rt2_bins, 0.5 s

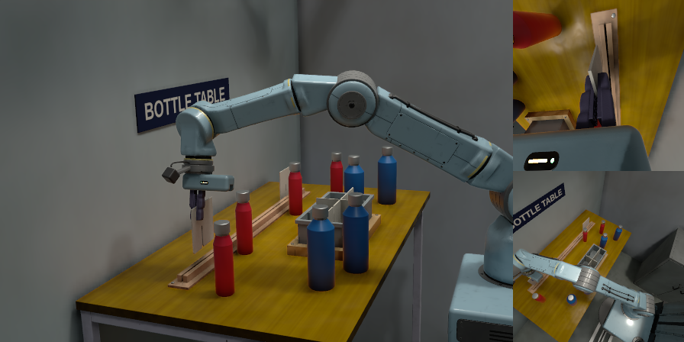R 705 221 143, -1 21 -98, 100 7 1, 2. Base. Camera 79 1335 515, 39 -90 -22, -92 -39 -4

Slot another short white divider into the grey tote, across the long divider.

0 69 94 144 128 129 197 255 128 128 128
